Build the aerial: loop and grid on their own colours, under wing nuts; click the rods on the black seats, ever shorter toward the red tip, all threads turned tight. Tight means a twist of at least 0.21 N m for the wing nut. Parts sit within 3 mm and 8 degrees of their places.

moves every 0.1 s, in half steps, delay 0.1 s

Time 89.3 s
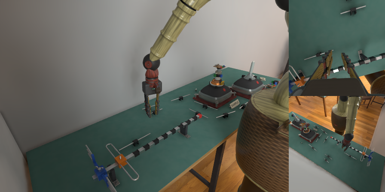C527 R512628453500600499595500531034e574477427

R566496587502514501500
R568498588503514499500
R569496587501514498500
R568496588501514498500
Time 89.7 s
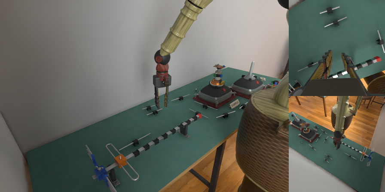C527 R527628473499600499598501520034e582476437

R568496588501512498500
R568496588503512499500
R568496588503514499500
R568496588501514498500
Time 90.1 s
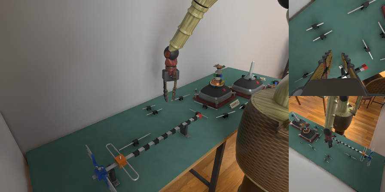C527 R541628493499600499599501510034e590476448

R568496588501514498500
R568498588503514499500
R568498588503512499500
R568496588501512498500
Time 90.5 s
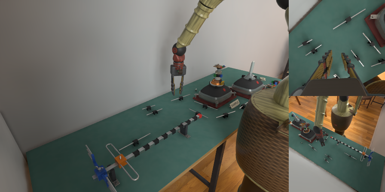C527 R555629512500600499600500500034e598479458

R566494587501514498500
R567496586502514501500
R568496588502514501500
R568498588501514498500
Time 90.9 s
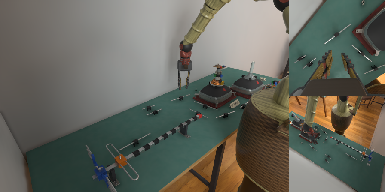C527 R570628532499600499599501490034e606482469

R568500588501514498500
R567506586503514499500
R566518585503512499500
R563534581501512498500
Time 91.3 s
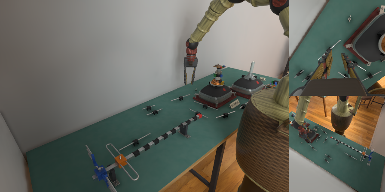C527 R584631551500600499598500479034e614490479

R560546579503512499500
R557552575503512499500
R556554574503512499500
R555554571502512501500
